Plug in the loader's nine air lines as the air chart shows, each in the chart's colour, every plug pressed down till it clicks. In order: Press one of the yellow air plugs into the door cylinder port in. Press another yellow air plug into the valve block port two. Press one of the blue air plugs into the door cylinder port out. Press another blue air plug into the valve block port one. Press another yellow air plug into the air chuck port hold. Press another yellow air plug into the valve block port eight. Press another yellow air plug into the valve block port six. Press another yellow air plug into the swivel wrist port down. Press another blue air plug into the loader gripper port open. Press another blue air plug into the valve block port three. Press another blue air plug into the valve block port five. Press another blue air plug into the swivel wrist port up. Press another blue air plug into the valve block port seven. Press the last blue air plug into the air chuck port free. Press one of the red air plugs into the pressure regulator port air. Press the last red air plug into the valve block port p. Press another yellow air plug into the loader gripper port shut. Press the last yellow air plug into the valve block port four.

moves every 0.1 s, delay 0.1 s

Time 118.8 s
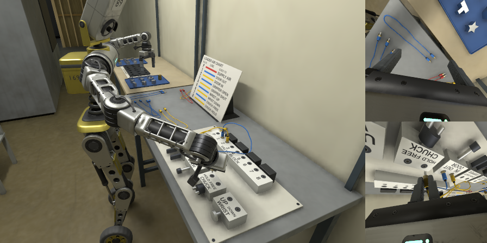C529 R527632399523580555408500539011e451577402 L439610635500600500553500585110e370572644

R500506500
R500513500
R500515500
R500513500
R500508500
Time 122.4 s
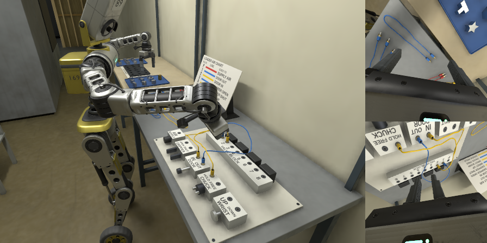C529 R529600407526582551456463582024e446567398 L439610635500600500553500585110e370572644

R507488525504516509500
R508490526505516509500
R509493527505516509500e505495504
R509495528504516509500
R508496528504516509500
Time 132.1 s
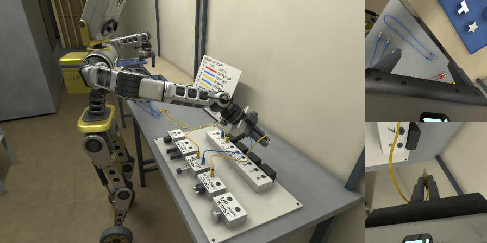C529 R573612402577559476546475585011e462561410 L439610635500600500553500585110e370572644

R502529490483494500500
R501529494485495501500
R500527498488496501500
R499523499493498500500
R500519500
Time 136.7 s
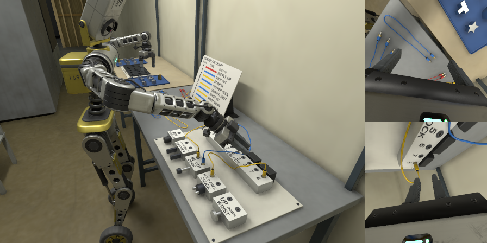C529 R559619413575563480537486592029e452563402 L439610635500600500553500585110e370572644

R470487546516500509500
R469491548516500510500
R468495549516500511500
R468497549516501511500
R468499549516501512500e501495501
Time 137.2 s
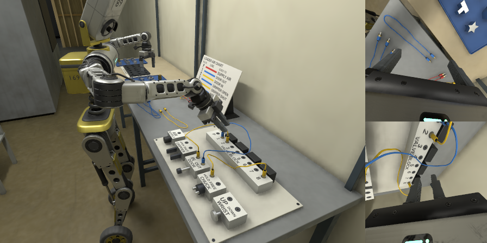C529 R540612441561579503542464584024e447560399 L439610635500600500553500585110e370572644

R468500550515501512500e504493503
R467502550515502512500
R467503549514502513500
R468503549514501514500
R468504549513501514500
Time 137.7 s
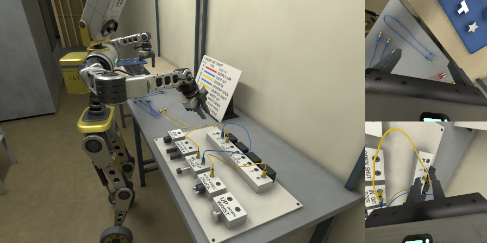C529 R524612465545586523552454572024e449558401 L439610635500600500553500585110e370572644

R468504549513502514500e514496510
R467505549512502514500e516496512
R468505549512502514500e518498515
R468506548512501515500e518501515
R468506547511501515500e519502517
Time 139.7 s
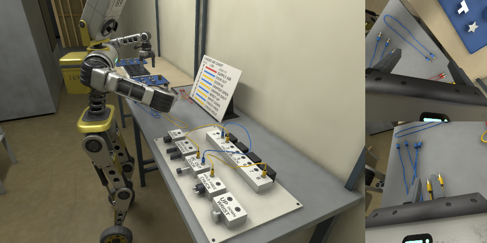C529 R466642553464559572590500544024e480588445 L439610635500600500553500585110e370572644

hold
hold
R501512499500498500500
R501523499500496500500
R500522500
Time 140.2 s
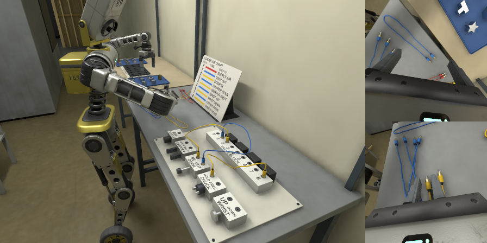C529 R466649553462559571588500547024e478593446 L439610635500600500553500585110e370572644

R500515501
R500508500
hold
R500502500499500500476
hold
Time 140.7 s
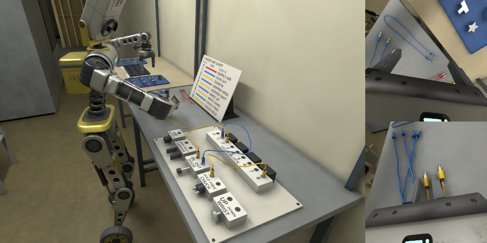C529 R466652553462558572588500547024e477596447 L439610635500600500553500585110e370572644

hold
hold
R499498499
R500490499
R502476498
R503464495e506476491
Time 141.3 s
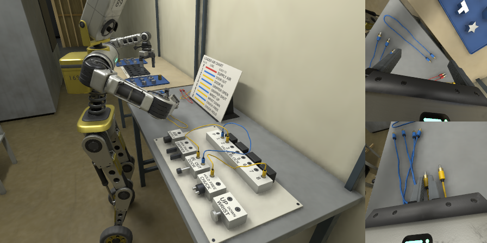C529 R466650553462559571588500547011e478595446 L439610635500600500553500585110e370572644

R503467495e505478491
R501484497e502490496
Re500499499
hold
R500500500
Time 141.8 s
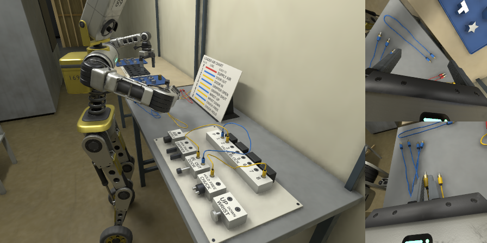C529 R467638551462559571588500547011e480587443 L439610635500600500553500585110e370572644

R502494497500500498500
R506483492500499495500
R511474484498499492500
R516467476497498488500
R520467469497497486500
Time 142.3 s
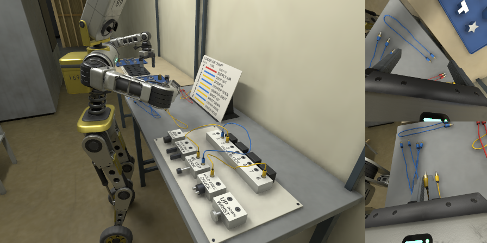C529 R470630546467564570587493548011e480581440 L439610635500600500553500585110e370572644

R524471465496497485500e490470471
R526476461496497485500e488473471
R527481459495496486500
R528486457494496486500
R530488457494496485500
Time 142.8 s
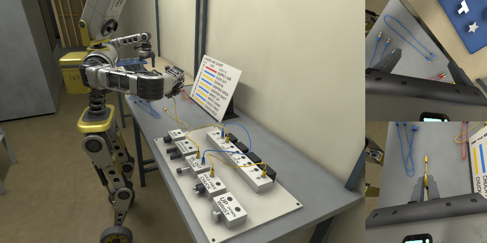C529 R484616525483576563579473555011e474566424 L439610635500600500553500585110e369572644

R530491456494496485500
R530492455494496486500
R530494455493495486500e482493481
R531495456492495486500e484493484
R532495456492495487500e486496487
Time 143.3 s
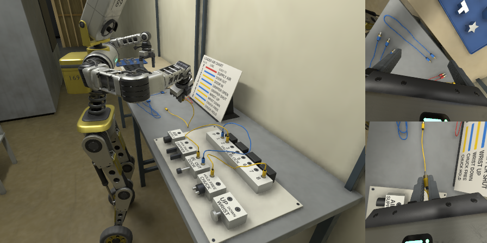C529 R500612501500585552564460565011e463562411 L439610635500600500553500585110e370572644

R532496456492495487500e487497489
R532497456491495487500
R533497457491495487500
R533498457491495487500
R533499456490495488500
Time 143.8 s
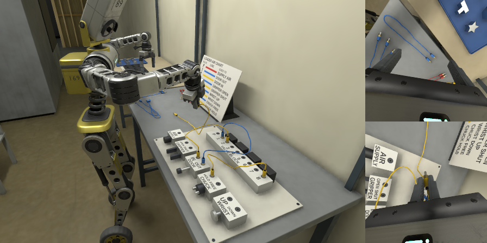C529 R520609474519591538545458579011e456561405 L439610635500600500553500585110e370572644

R534499456489495488500
R535500457489495488500
R535501458489495489500e500499500
R534501458489495489500e501497501
R535502458488494489500e502498502
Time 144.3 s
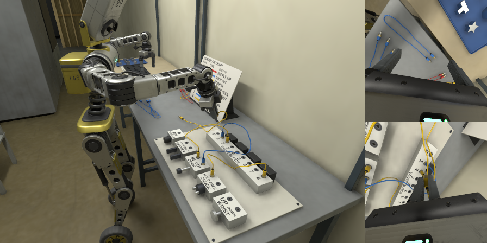C529 R539610450536591522528467590011e455561404 L439610635500600500553500585110e370572644

R534505457488494489500
R534508458488495490500
R534511459488496490500
R532517461487496491500
R530524464487495491500
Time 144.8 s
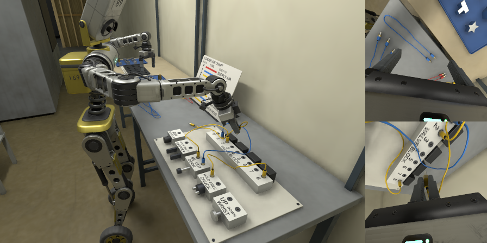C529 R555614429549587507516483597011e458562406 L439610635500600500553500585110e370572644

R525529471488496492500
R517531479490497493500
R510528489493498495500e505508505
R504523496
R501514500
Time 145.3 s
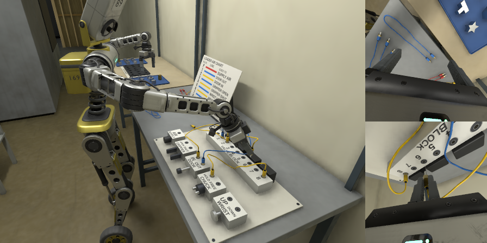C529 R565630417559581495508500600011e463569411 L439610635500600500553500585110e370572644

R500507501500500500500
hold
hold
hold
R500508500
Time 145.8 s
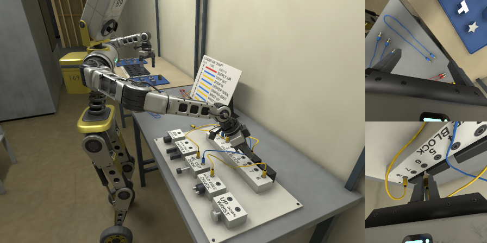C529 R565632417559581495508500600011e464570411 L439610635500600500553500585110e370572644

R500515500
R500515500
R500512500
R499507500
hold
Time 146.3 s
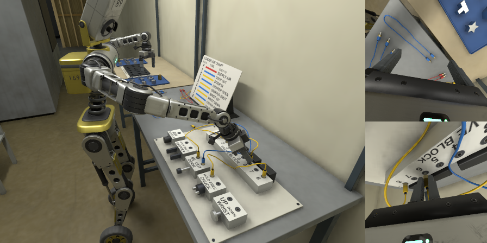C529 R565637417559580495508500600011e464572412 L439610635500600500553500585110e370572644

hold
hold
R500507500
R500511500
R500513500
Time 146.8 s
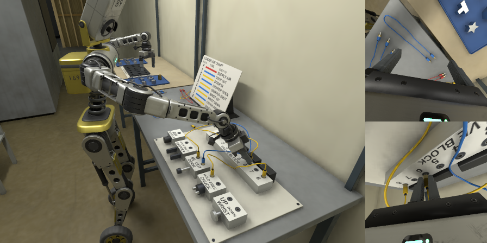C529 R565638417560580495509500600011e464573412 L439610635500600500553500585110e370572644

R500515500
R500514500
hold
hold
R499506500
R499501500500500502515
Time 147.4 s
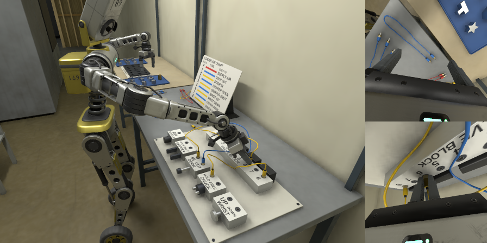C529 R565639417560580495509500600011e464574413 L439610635500600500553500585110e370572644

R499500500
hold
hold
R499498500
R494488501
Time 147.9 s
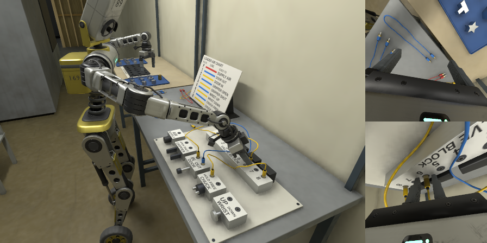C529 R565639417559581495509500600026e464573412 L439610635500600500553500585110e370572644

R488476502501500501500
R485465505504501504500e487482487
R485459509509503507500e490481492
R487458513512505509500
R489460517513505510503
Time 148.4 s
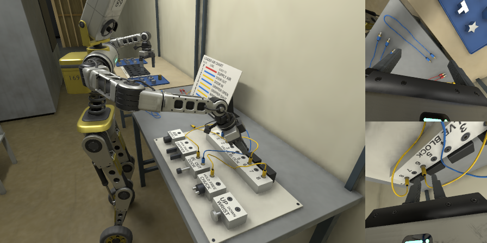C529 R559625419555584499511494599026e459567407 L439610635500600500553500585110e370572644

R488466524513505512500
R485473531513506512495
R482483536512506512500
R480490539512506513500
R480495540511506513500e505493506
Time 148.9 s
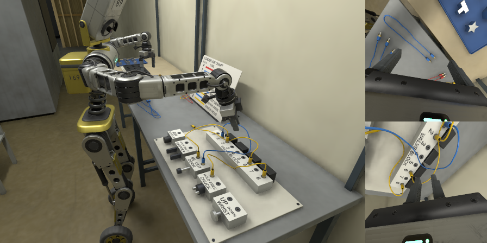C529 R551608433537592516525474593024e461561409 L439610635500600500553500585110e370572644

R480499541511506513500
R479502541511506514500
R479504540510506514500
R480504540509506514500
R480505540509506515500
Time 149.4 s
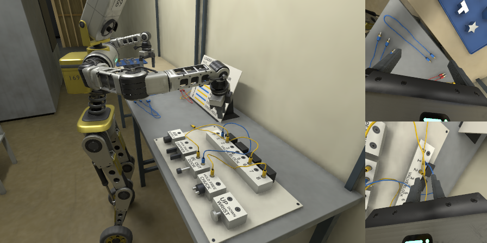C529 R540608456516594531543465583024e464560412 L439610635500600500553500585110e370572644

R480507540508506515500e509502510
R480509540508506515500e510503511
R480511539508505515500e511506512
R481513538507505516500e509508512
R481515538506506516500
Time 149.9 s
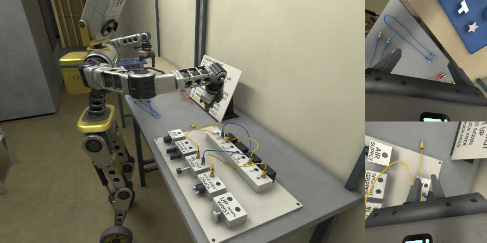C529 R529612478494589545562468572024e469562418 L439610635500600500553500585110e370572644

R481520536506505516500
R483524533506505516500
R485528530505505517500
R486533527504504517500
R488535524503504516500
